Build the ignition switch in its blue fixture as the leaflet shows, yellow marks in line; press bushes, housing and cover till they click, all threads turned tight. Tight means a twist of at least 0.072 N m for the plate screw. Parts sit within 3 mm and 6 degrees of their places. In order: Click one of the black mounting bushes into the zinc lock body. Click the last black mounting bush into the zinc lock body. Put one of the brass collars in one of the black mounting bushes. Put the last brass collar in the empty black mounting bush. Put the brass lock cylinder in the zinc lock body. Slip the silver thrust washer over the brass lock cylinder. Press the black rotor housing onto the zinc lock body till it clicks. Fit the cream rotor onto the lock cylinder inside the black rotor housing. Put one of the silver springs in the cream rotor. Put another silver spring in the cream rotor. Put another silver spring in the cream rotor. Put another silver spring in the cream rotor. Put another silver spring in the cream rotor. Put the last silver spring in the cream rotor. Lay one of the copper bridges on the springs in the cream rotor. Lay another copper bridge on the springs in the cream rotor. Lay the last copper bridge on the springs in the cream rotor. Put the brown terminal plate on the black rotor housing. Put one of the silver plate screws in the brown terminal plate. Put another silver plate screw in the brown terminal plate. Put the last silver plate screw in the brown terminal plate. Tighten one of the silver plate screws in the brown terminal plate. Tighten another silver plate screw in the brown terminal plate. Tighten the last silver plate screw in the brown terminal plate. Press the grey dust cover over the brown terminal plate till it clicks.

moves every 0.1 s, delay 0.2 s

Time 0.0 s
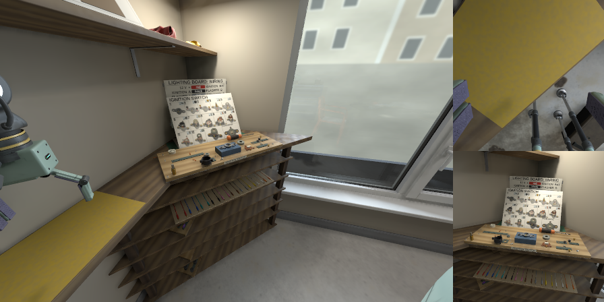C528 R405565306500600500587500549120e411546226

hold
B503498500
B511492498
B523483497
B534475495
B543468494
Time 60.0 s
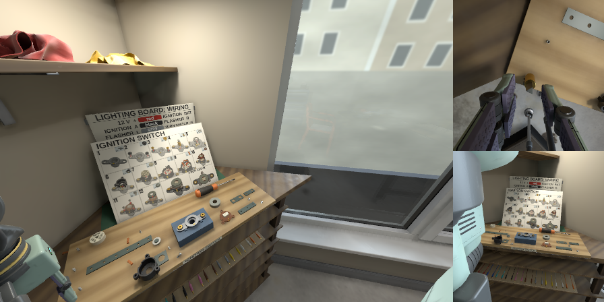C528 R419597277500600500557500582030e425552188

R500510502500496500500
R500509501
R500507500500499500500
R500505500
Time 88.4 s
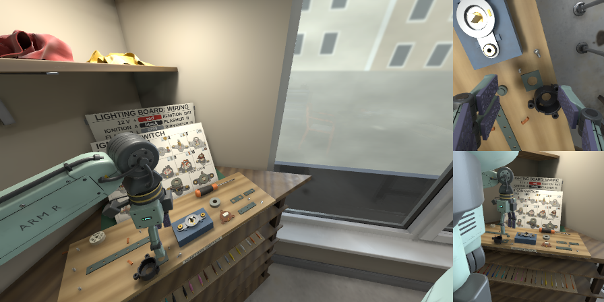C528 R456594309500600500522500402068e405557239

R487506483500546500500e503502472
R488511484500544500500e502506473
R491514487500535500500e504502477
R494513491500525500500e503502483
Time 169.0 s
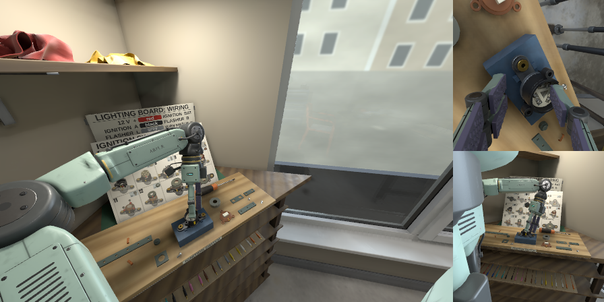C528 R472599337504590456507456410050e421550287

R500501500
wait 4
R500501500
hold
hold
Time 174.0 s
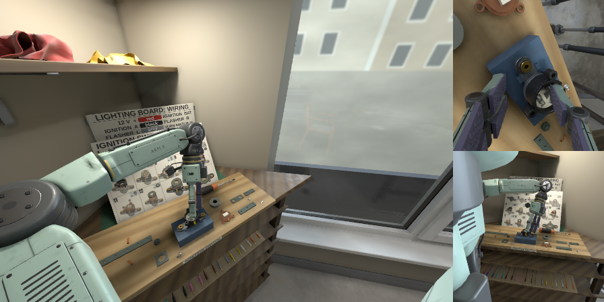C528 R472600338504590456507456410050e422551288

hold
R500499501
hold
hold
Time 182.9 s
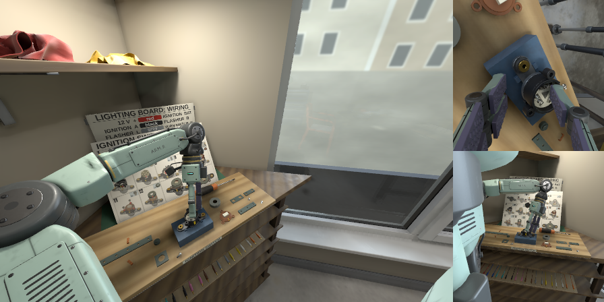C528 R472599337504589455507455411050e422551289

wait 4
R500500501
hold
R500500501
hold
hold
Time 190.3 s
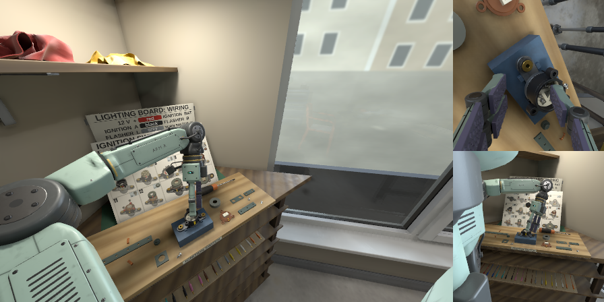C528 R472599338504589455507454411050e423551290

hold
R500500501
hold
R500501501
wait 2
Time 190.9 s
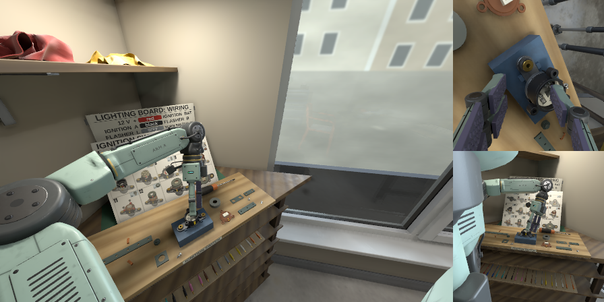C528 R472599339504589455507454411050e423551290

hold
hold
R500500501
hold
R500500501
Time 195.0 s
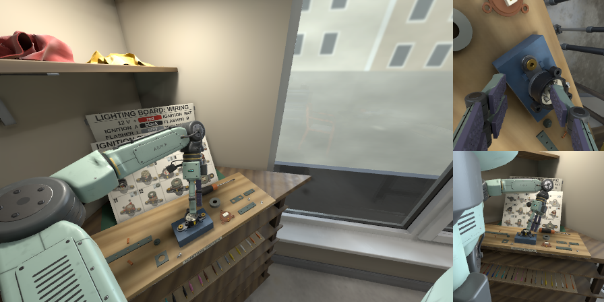C528 R472599340504589454507454411050e423551291

hold
hold
hold
R499501501
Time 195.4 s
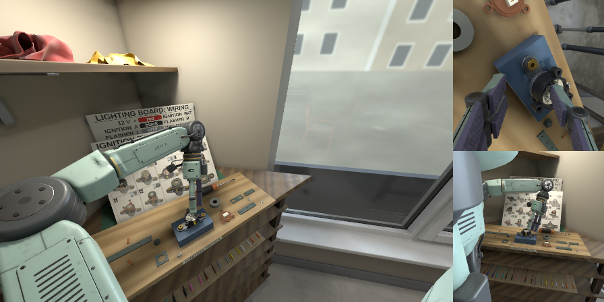C528 R472599340504589454507454411050e423551291

hold
R499501501
hold
hold
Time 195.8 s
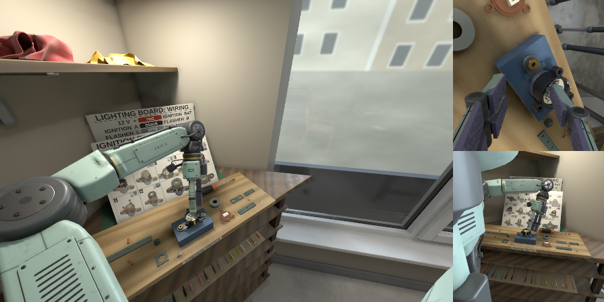C528 R472599341504589454507454411050e424551291

hold
hold
hold
R499501501
hold
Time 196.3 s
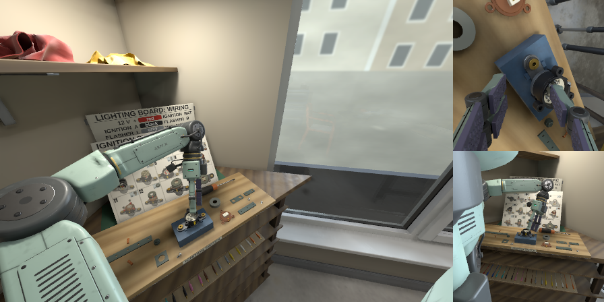C528 R472599341504589454507454411050e424551291

hold
hold
hold
hold
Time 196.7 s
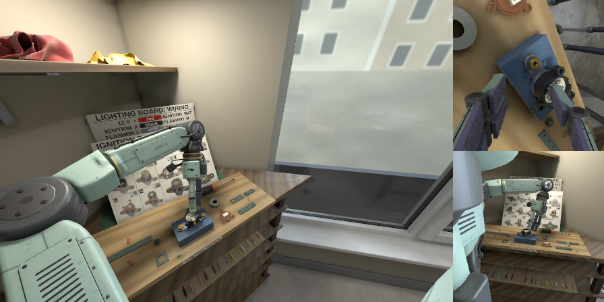C528 R472599341504589454507454411050e424551292

R500500500
hold
hold
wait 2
R500501501
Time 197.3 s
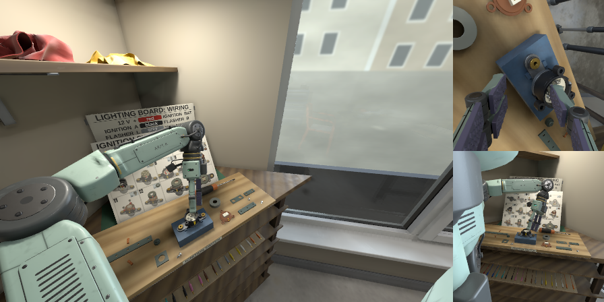C528 R472599341504589455507454411050e424551292

hold
hold
hold
hold
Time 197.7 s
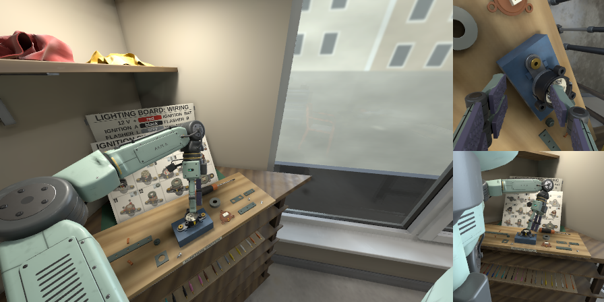C528 R472599341504589455507454411050e424551292

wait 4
R500499500500498500500
R499497500500497500500
R499495500
R500494499501499500500
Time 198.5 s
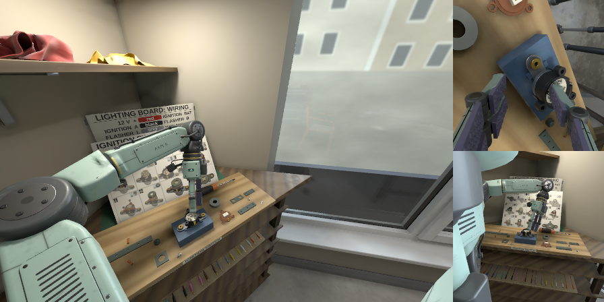C528 R472599341504589455508455411050e424551292

R501492497506500501500
R501490493513500501500e492485476
R501488490518500502500
R501489487519500502500
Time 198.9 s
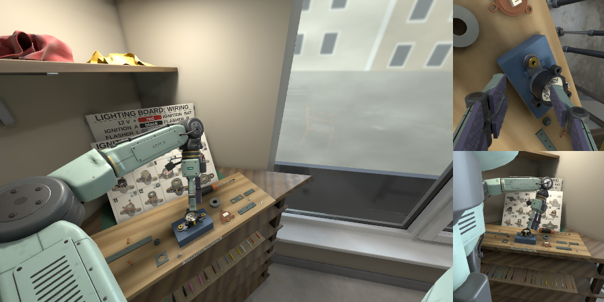C528 R472596341504590457510457410050e423550290

R501490485519500502500
R501492484519500501500e481507467
R501493486516500501500e483512474
R501496489511500500500
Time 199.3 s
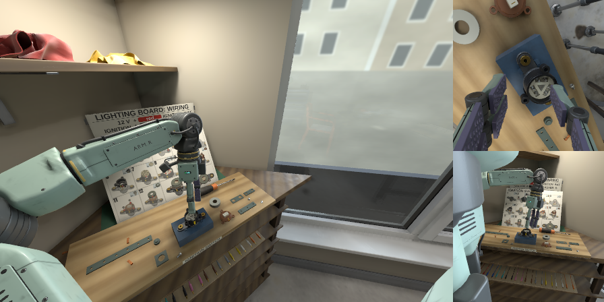C528 R472592336501598482510482402050e418544275

R501498492505500500500
R501499494502500500500
hold
hold
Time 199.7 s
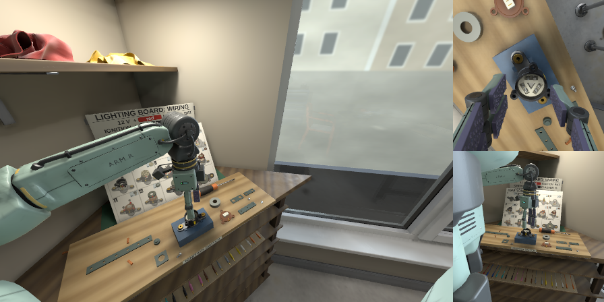C528 R473590331500600500510500401050e412547266

hold
R491498494499493500476
R481497486499486500500
R467500477500477500500e491498457
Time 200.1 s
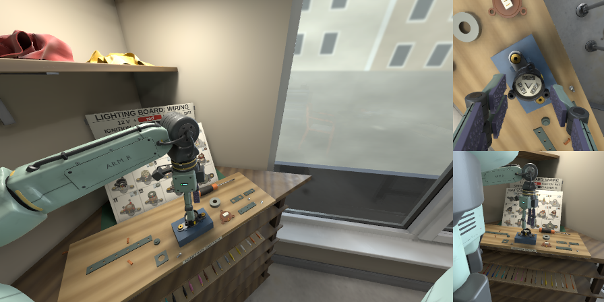C528 R473590330500600500510500401050e412547265

R456506470500469500500e490501442
R449516466500465500500e491507435
R449525464500464500500e494513435
R449532465499464500500e498514436
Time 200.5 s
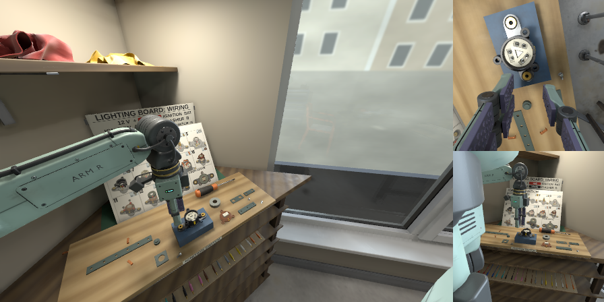C528 R461590322500600500539500408029e409547250

R452532466499466500500e503513443
R460527472499472500500e505511454
R473517481500481501500
R486509491500490501500
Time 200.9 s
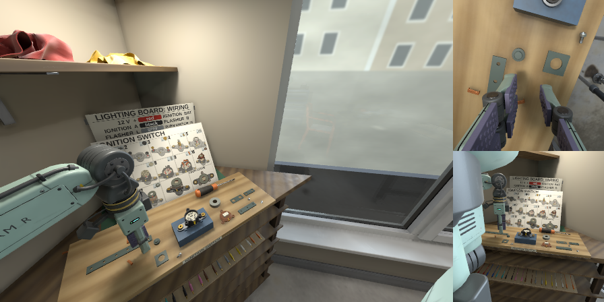C528 R440602308501600500579499439026e408553224

hold
hold
hold
R500504500500500500497
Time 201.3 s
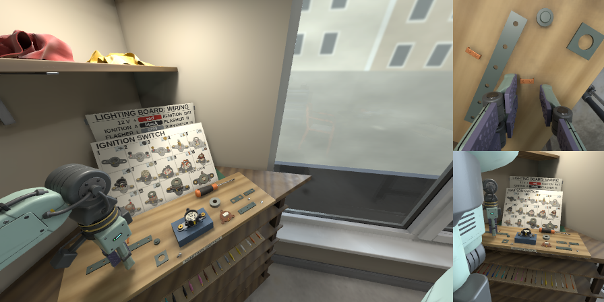C528 R433607303500600500589500454026e409555216

R500508501500499500497
R500510501500499500497
R500509501
R500506500
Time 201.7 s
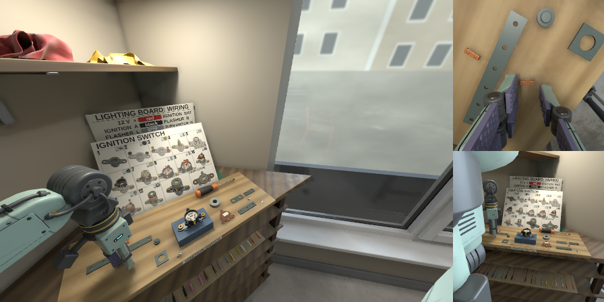C528 R433608303500600500589500454023e409556216

R500503500
hold
R500501500
R500501500500500500493
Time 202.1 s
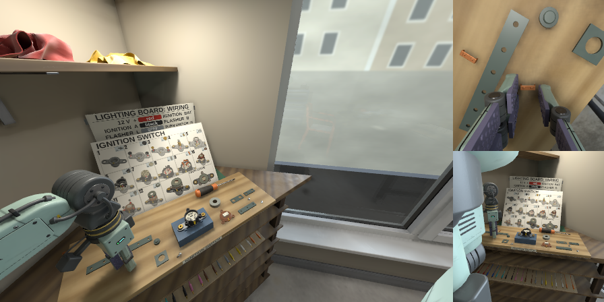C528 R433611303500600500589500455023e409557216

hold
hold
hold
hold
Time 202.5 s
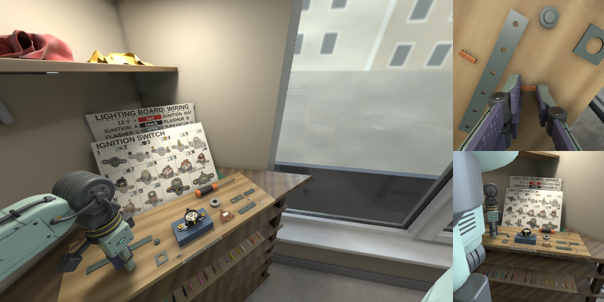C528 R433611303500600500589500455017e409557216

hold
R500490500
R501479501500499500500
R507469505500494500500e506478507
R516465512500487500500e506473516
R529463522500477500500e502476533
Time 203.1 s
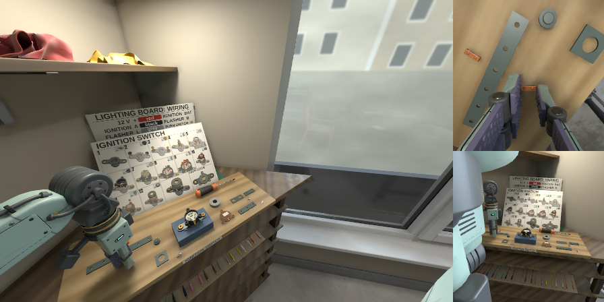C528 R433607303500600500589500455017e409555216

R541466530500467500500e497485550
R548477535499461500500e496491561
R549489536500460500500e498497564
R549497536500460499500e502501565
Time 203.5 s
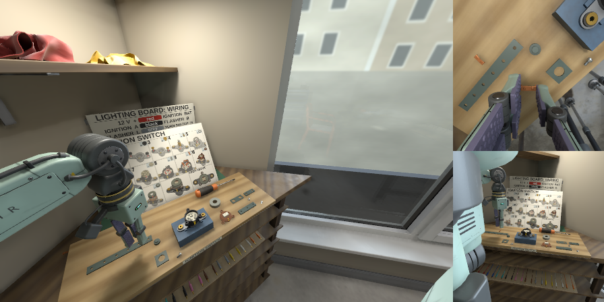C528 R444593311500600500599500484017e410546229

R547500534500461499500e505503562
R539502528500468500500e509498548
R528502520501477500500e508498533
R514501510501488500500e504501516
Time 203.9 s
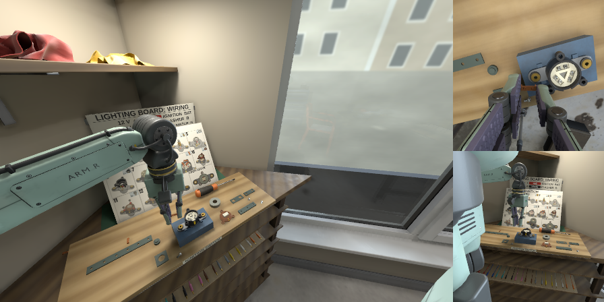C528 R463590326500600499592500539017e411545255

R504501504e500502505
R500501501
hold
hold
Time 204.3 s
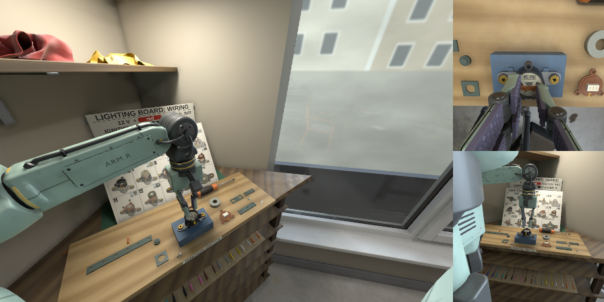C528 R471590331499600499582501557017e413545264

hold
R500504500500499500500
R500508501499498501500
R500510501
R500509500
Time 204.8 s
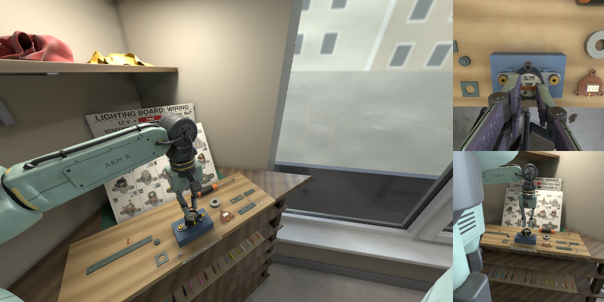C528 R471591331500600500582500558017e413545264

R500507499
R500505500
hold
hold
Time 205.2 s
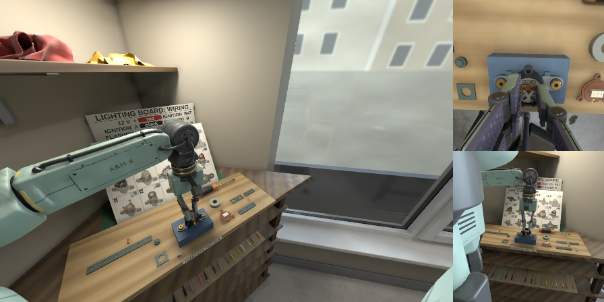C528 R471594331499600499581502559017e413546265

hold
R500500500500500500503
hold
R500499500
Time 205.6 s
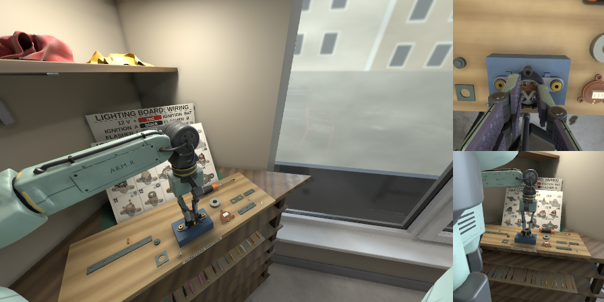C528 R471595331499600499581502559017e413546265

R500495500
R500491500501500499500
R500489500
R500490500
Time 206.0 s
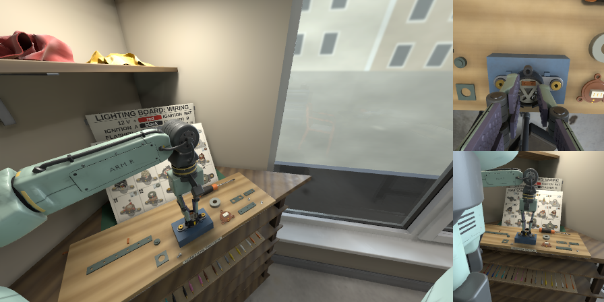C528 R471594331499600499581502559020e413546265

R500491500
R500494500
R500496500
R500498500
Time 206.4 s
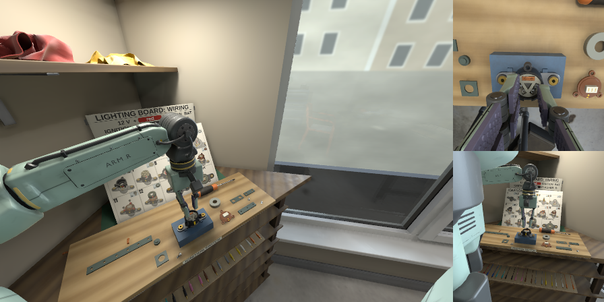C528 R471590331500600500581500559020e413545264

hold
hold
R491497498500509500510
R481495495500520500500e491513490
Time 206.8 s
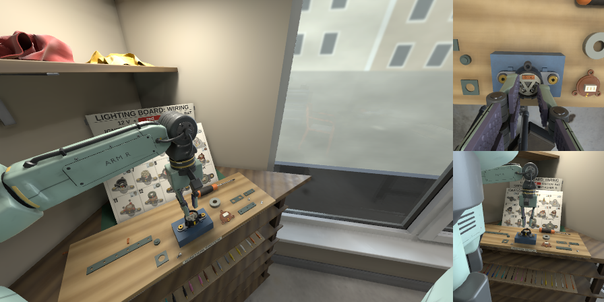C528 R471589331500600500581500559020e413545264

R468497492500532499500e486524485
R459500490500542500500e485523478
R453503490500547500500e488515470
R452506489500549501500e492507465
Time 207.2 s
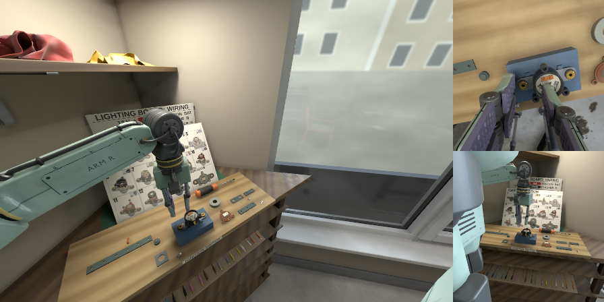C528 R462588329500600500596500529030e410549261

R451516489500550501500e493509464
R453526489500549500500e494510465
R453534489500549500500e496509464
R454536488500548501500e496515469
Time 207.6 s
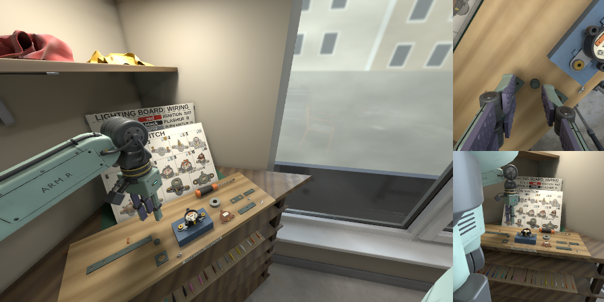C528 R442592325500600500593500462030e406555248

R462530490500540501500e496517477
R473522494500529501500e499507483
R486512497500515501500e502496491
hold
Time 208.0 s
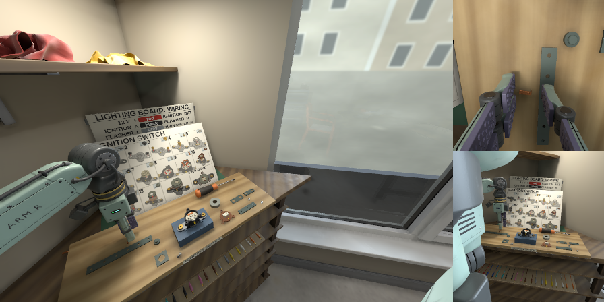C528 R426605320501600500555499416030e404562235

hold
hold
R500503501
R499505501
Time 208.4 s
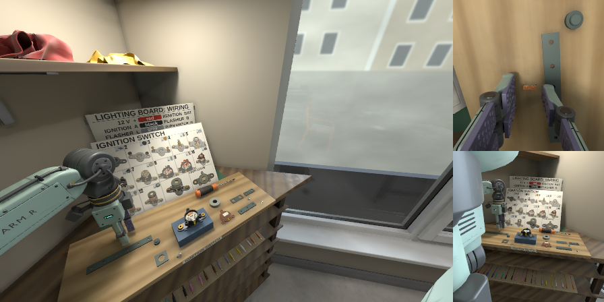C528 R423607320500600500547500412030e404561233

R499507500
R500506500
R500504500
R500502501
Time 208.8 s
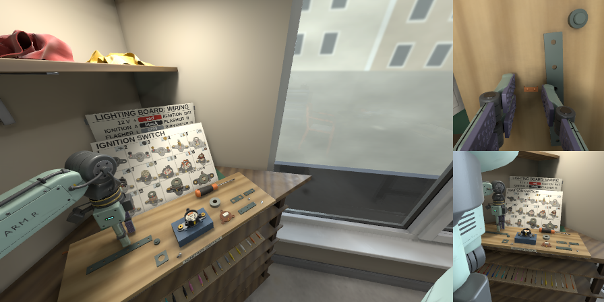C528 R423609320500600500547500412030e404562233

R499501502
R498500504
R497500506
R496500507
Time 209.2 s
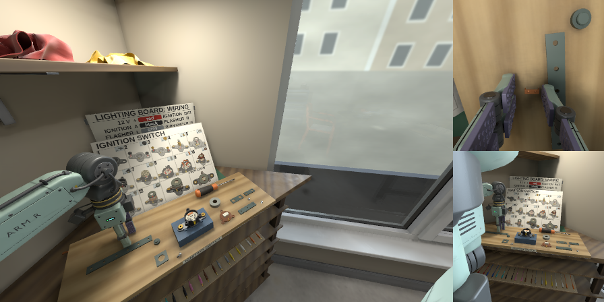C528 R423610320500600500547500412030e404562233

R497501506
R498501504
R499501501
R500501499
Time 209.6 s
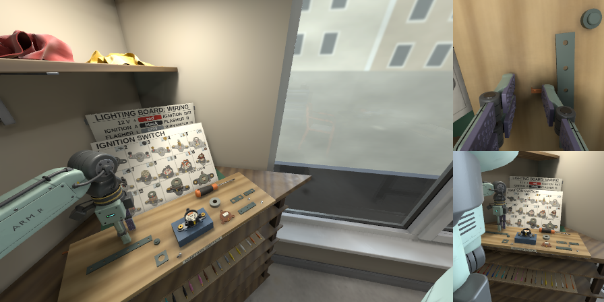C528 R421610323500600499547499412031e403562236

R501500498
R501498498
R501496499
R500494500
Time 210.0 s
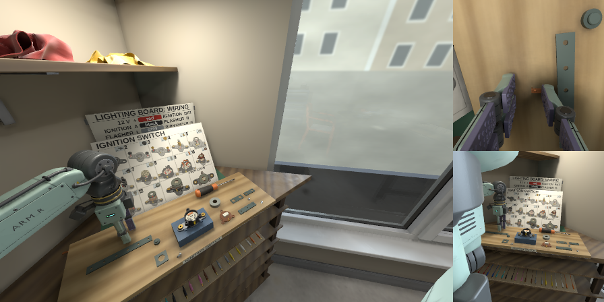C528 R422610323500600500547500412030e403562235

R500492500
R500491500
R500494500
Re501496500
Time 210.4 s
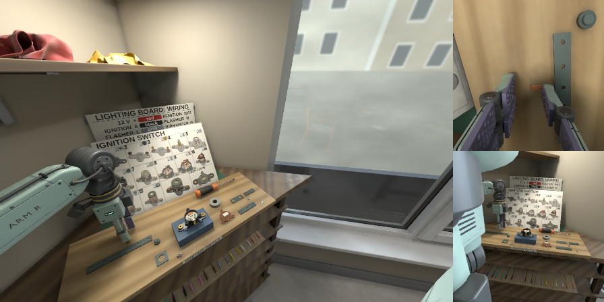C528 R422607322500600500547500412030e404562235

hold
hold
R501499498
R502499496500499500500
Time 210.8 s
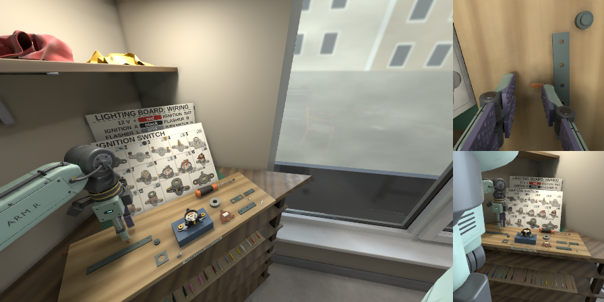C528 R422606322500600500547500412030e404560235

R502502495
R502505497
hold
hold
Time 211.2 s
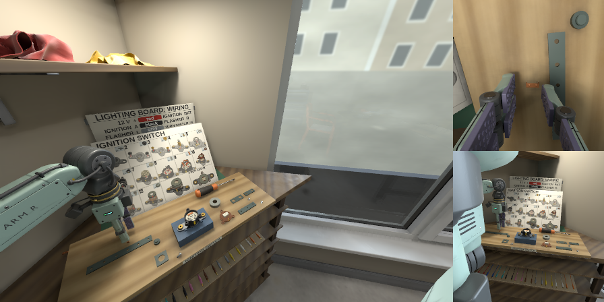C528 R422606321500600500548500412030e404560234

R500500499
hold
hold
hold
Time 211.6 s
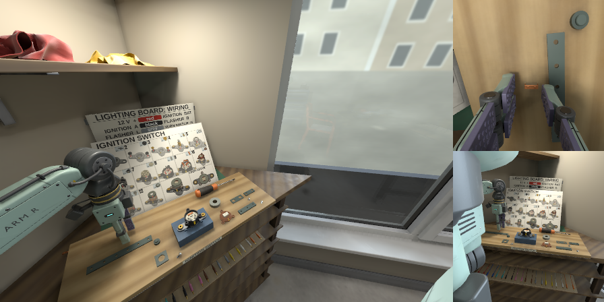C528 R423607321500600500548500412030e404561234

R500503500499500500500
R500506500498500500500
R500507500
R500505500
R500504500
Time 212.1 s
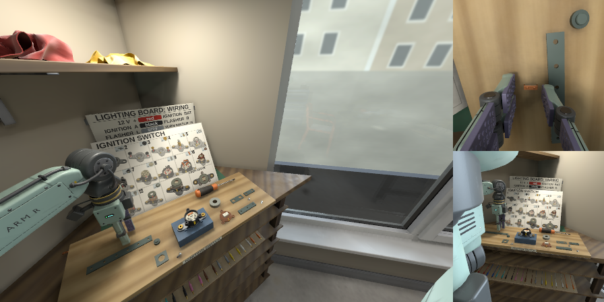C528 R422608321500600498548499412030e404561234

hold
R499502502
R498501504
R497500506
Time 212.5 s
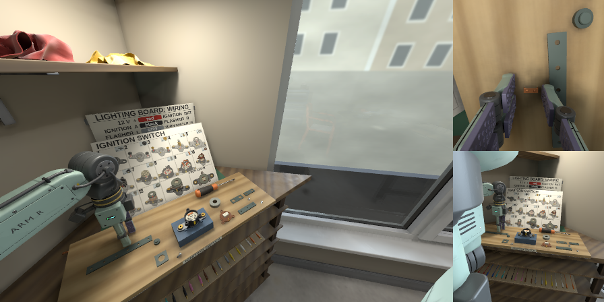C528 R422610321500600498548498412030e404562235

R496500506
R498501503e501496502
R500501500e501497499
R501500499
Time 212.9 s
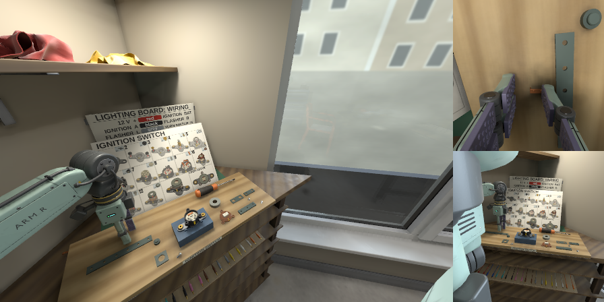C528 R421610323500600498548498412031e403562237

R501498499
R500496499
R500493499
R500492500
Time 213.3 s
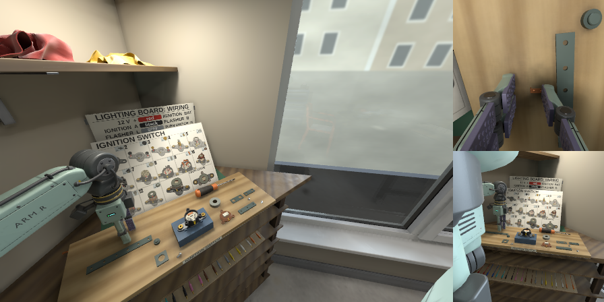C528 R422610323500600498548498412030e404561236

R500492500
R500494500
hold
hold
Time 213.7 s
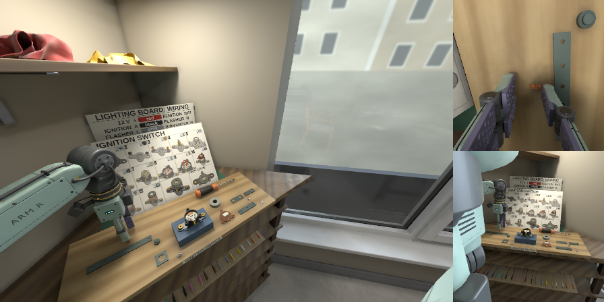C528 R422607322500600498548498412030e404560236

hold
R501500498501500500500
R503499496501499500500
R503501496502499500500
R502505497
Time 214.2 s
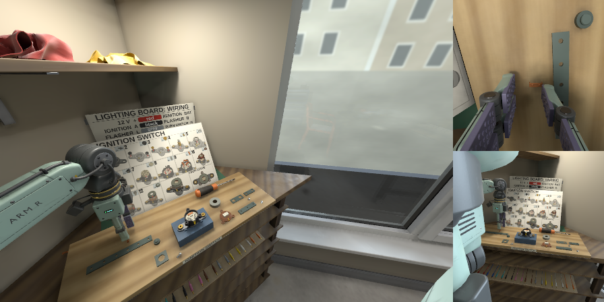C528 R422606322500600498548499412030e404560236

hold
hold
hold
R500503500500500499500
